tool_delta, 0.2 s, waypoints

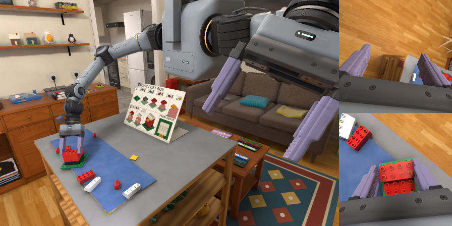R -455 474 724, 5 81 -59, -100 0 -9, 66. L 94 100 202, -53 80 -27, -77 -32 55, 94. Base. Camera 551, -1 38 93, 100 2 0

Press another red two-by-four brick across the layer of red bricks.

R500500500500500500510 L500500500
